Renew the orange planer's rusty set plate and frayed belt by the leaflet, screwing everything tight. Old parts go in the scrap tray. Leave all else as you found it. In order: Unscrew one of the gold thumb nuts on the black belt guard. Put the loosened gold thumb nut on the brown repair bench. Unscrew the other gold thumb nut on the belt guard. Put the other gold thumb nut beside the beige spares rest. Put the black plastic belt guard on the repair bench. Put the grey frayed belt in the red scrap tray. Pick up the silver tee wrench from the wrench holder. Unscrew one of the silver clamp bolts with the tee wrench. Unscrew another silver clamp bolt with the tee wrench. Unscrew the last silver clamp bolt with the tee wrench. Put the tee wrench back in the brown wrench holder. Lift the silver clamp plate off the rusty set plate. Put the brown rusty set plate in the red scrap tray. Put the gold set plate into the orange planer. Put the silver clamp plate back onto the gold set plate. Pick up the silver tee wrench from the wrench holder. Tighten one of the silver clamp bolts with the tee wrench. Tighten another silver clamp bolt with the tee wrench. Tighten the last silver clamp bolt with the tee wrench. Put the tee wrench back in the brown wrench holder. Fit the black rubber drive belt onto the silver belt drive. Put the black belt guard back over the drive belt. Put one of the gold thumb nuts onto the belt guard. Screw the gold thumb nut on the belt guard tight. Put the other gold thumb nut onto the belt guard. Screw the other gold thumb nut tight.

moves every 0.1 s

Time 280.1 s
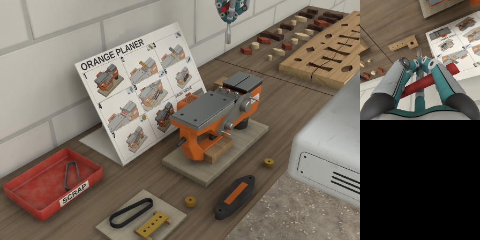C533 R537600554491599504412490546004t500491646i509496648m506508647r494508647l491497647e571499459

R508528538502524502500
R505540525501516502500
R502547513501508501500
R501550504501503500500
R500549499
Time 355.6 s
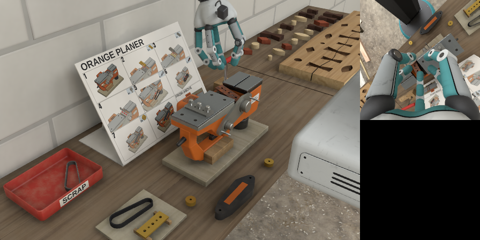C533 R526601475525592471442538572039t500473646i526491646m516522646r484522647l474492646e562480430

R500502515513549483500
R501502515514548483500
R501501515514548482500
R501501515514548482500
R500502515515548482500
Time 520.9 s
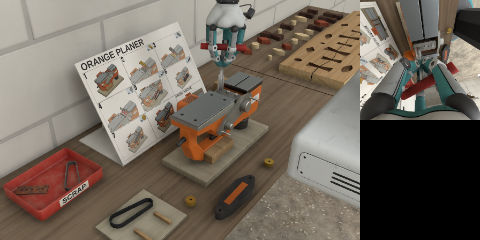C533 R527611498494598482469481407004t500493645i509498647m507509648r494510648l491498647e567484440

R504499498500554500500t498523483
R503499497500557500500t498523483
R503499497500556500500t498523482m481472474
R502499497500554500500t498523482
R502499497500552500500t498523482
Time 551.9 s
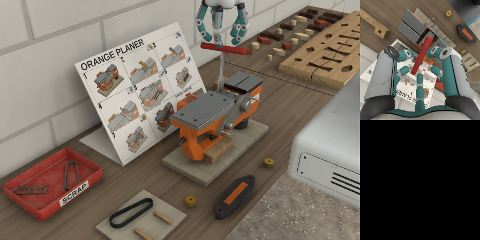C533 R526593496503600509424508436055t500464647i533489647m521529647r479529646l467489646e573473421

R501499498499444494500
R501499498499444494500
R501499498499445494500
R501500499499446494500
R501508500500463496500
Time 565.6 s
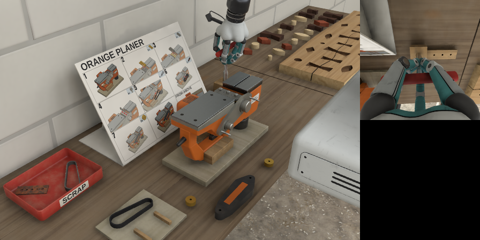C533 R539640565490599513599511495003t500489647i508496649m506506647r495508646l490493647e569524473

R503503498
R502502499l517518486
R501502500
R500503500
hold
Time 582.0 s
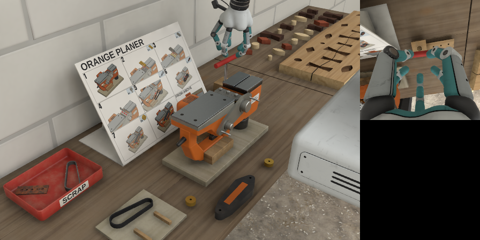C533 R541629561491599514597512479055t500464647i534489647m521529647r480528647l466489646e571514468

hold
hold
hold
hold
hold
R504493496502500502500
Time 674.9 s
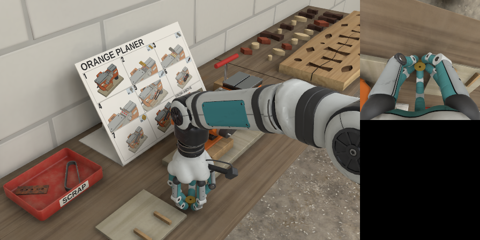C533 R504670427500600500402500483023t500480647i518494648m511515648r489515648l481494648e559569350

Rt500511494i487504492m491487491r509488491l514505491
Rt500515492i482506488m488483488r512483488l520506488
Rt500514493i483506489l519506489
Rl518505490
Ri484506490
hold
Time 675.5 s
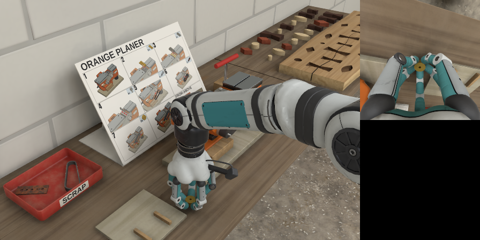C533 R504670427500600500402500483020t500482646i517494646m510515647r489514647l482495646e559569350

R501498500
R500492500
R501484500501500501500
R506473502504502505500
R513468504508505509500
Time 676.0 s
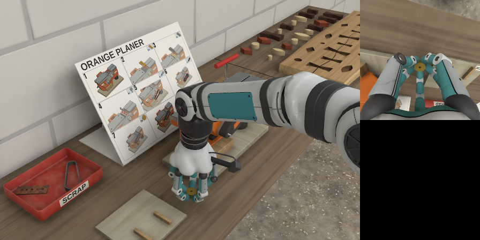C533 R506662428495600504401496485020t500482646i517494646m510515647r489514647l482495646e561566348

R520474507511509515500
R524484509513511520500
R527490510514511523500
R526492509514510523500
R523494508511509520500
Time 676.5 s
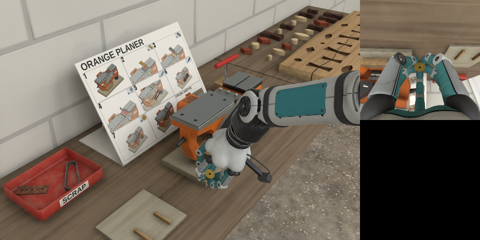C533 R517655434463588530408461498020t500482646i517494646m510515647r489514647l482495646e578553334

R520495508509508517500
R517496507508506515500i484507490m490483489l518504490
R516496505507505514500
R514496505506505514500
R514495505505505514500
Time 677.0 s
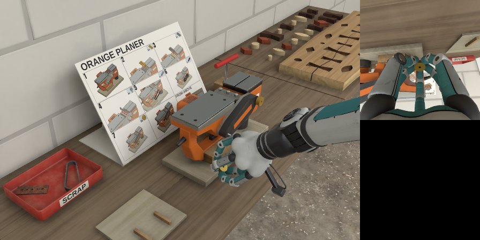C533 R525653438445570545422438501020t500482646i517494646m510514647r489514647l482494646e584551330

R514495505505504514500
R515496506506504516500
R517496507507504518500
R520495509508505521500
R523493511509505525500
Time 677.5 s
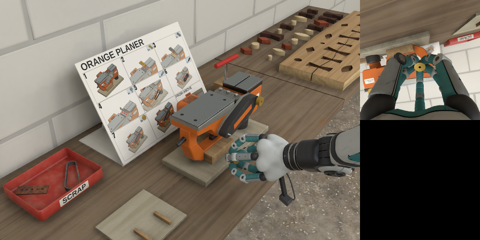C533 R533650442430544557446416498020t500482646i517494646m510514647r489514647l482494646e588552333

R525494512509505527500
R525494513509504528500
R517494516508502526500
R507495519507501522500
R496497517505500513500
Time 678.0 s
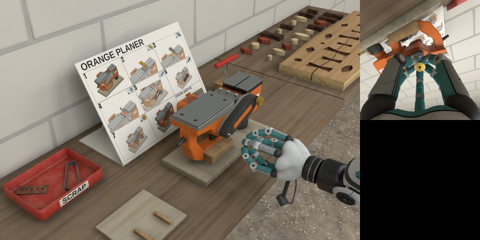C533 R542646450423505564484402489020t500482646i517494646m510514647r489514647l482494646e592561350

R490499512
R492499505501500501500
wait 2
R500498499
hold
R499498499m491483489r511484489
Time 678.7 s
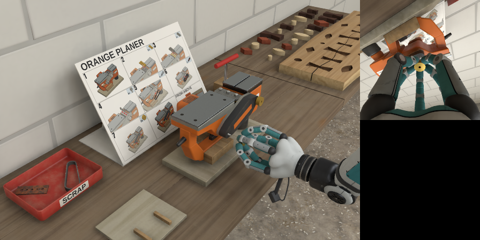C533 R539646453423500564488402486020t500482646i517494646m510514647r489514647l482494646e591563354

hold
hold
hold
R495498502
R489498506
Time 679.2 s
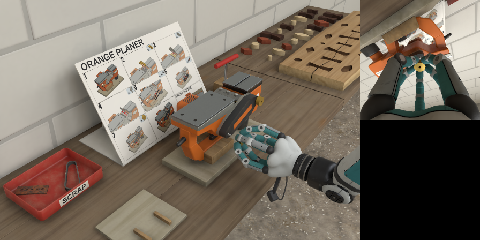C533 R538646454423500564488402486020t500482646i517494646m510514647r489514647l482494646e590563354

R488499508501500500500
R490499508
R493499505
R495498503
hold
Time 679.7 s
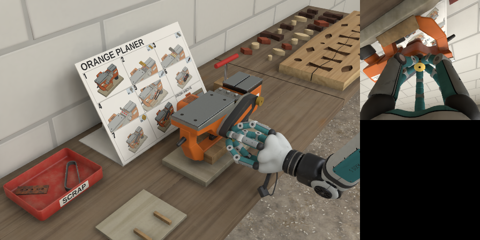C533 R533646458423500564488402486020t500482647i517494646m510514646r489514647l482494646e588565356

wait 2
R499499499
R498499500498500502500
R498499500485500512500
R498499499472500524500
R498499499464500531500
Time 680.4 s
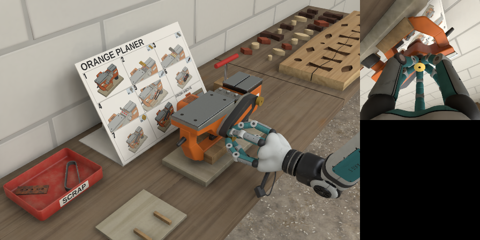C533 R533646458423500564505400506020t500482647i517494646m510514646r489514647l482494646e588565356

R498499499460500534500
R498499499459500535500
R498499499459500535500
R498499499459499535500
R498499499459499535500
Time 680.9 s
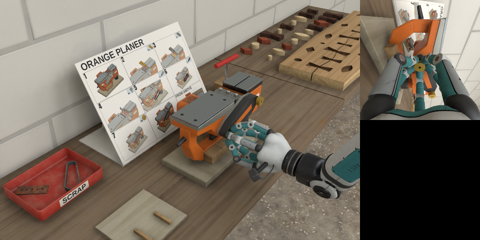C533 R533646458423500564556451567020t500482646i517494646m510514646r489514647l482494646e588565356

R498499499459500535500
R498498499459500535500
R498498499459500535500
R498498499459500535500
R498498499459500535500
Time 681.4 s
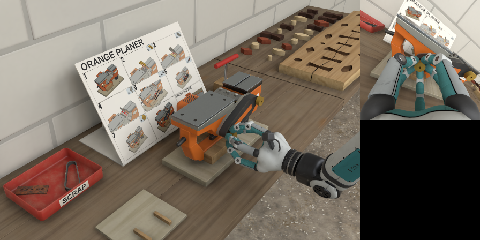C533 R533646458424500564558545568020t500482646i517494646m511514647r490514647l482495646e588565356

R498498499459499535500
R498498499459500535500
R498498499459500535500
R498498499459500535500
R498498499459500535500
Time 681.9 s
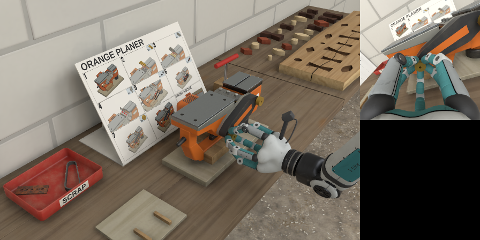C533 R533646458423500564508599508020t500482646i517494646m511514647r490515647l483495646e588565356

R498498499459500535500
R498498499459500535500t499514492i484508490r509483489l517503491
R498498499459500535500
R498498499459500535500
R498498499459500535500
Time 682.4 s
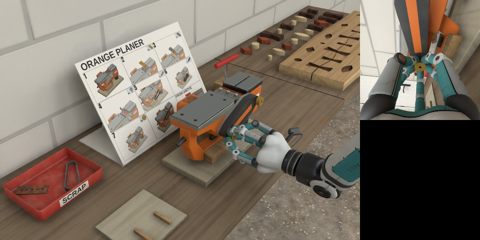C533 R532646458423500564451564441020t500482646i518494646m512514647r490514646l483494646e588565356

R498498499459500535500
R499498499459500535500
R499498499459500535500t499514492i484509490m489484489r508484490
R498498499461500533500
R498498499464500531500
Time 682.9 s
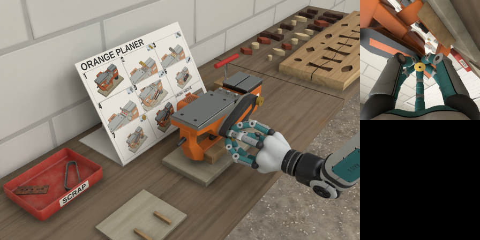C533 R532646458424500564438473426019t500482647i518494646m511514646r490514646l483494646e588565356

R499498499476499521500
R499499499490499509500
Rm490485490
hold
Rt500513493i486507492m492487492r508487492l515503492
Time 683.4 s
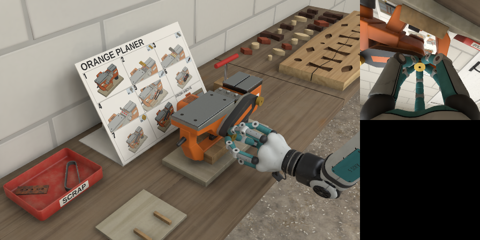C533 R532646458423500564446447435019t500481646i517494646m510514646r489513646l483494647e588565356

Rt500505497i494503497m497494497r504494497l507501497
R498498499501500499500t500499500i500499500m501500500r500501500l500500501
R498498499502500499500i501500500l499500500
R499499500502500498500m501501500r500501500
R499499500507500494500t500500499i501501500r499501500l500500499
R500499499514500488500t500499499i502500499m501502499r498502499l498499499
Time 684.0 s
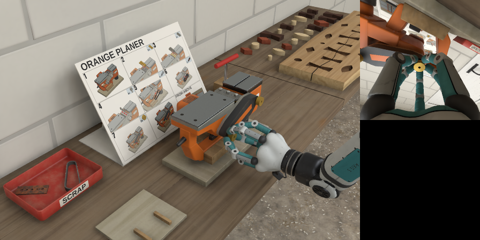C533 R532646458423500564443453432024t500479647i519494646m512515647r488515647l481493647e587565356

R500499499523500481500t500497499i503499499m502503499r498503499l497499499
R501498499530500475500i502499500m501502500r499502500
R501498499536500470500
R501499499539500467500m501501501r499501501
R501499499541500466500m501501500r500501500
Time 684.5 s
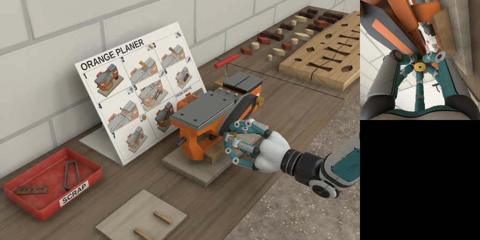C533 R532646458423500564438525426030t500476646i522493646m513518646r486517646l478492646e587565356

R501499498541500466500m501501500r500501500l500501500
R501499498541500465500r500501500
R501499499541500465500i501500500
R501499499541500466500
R501499499541500466500
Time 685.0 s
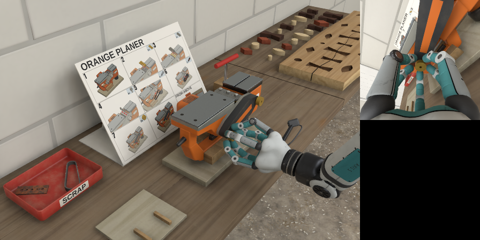C533 R532646458423500564480595475031t500476646i522493646m514519646r486518646l478493646e588565356

R501499499541500466500
R501498499541500465500
R501499499541500465500
R501499498541500466500
R501499499541500466500
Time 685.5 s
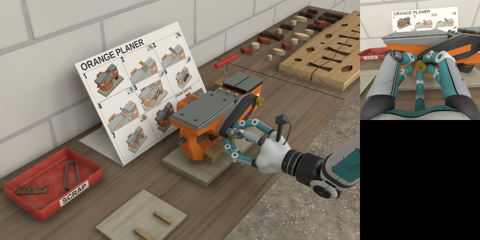C533 R532646458423500564540579547031t500476646i523493646m514519646r486518646l478493646e588565356

R501499499541500465500
R500499499541500465500
R500498498541500465500
R501498499541500466500
R501499499541499466500
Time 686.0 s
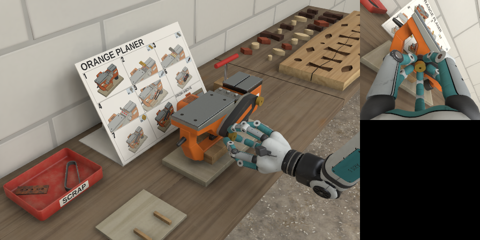C533 R532646458423500564564491576031t500476646i523493646m514519646r486518646l478493646e588565356

R501499499541500465500
R501499499541500465500
R501499498541500465500
R501499499541500465500
R501498499541500466500
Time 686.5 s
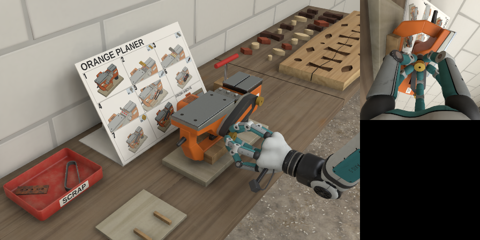C533 R533646458423500564530412536031t500476646i523493646m514519646r486518646l478493646e588565356

R500498499539500467500
R501499498536500470500
R501499498525500479500
R501499499511500491500
hold
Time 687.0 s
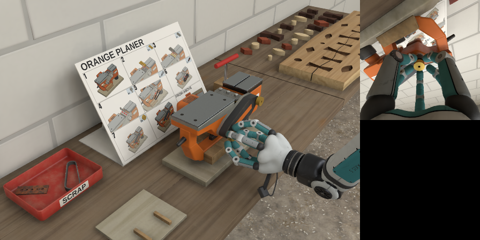C533 R533646457423500564488402486031t500476646i523493646m514519646r486518646l478493646e588565356

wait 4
R501499499
hold
hold
hold
R500499499499500501500t500503500i497501500m498497500r502497500l503501500
R500499499498500502500i496501500m497497500r503496500l504501500
R501499499496500504500t500504500m497497500
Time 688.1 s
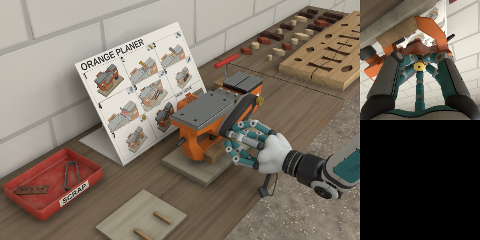C533 R533646458423500564489401487027t500478646i521493646m513517646r488517647l479493646e588565356

R501499499484500513500t500504501i496501500m497496500r503496500l502500500
R500499499471500524500t500502501i496501500m497496500r500500499l499500500
R500499498464500531500t500498500i496501500m500500499r500500499
R500499499461500533500t500503498i497501498m497497498r503495497l505501498
R501499499460500534500t500509496i491503495m493492495r508489495l512503495
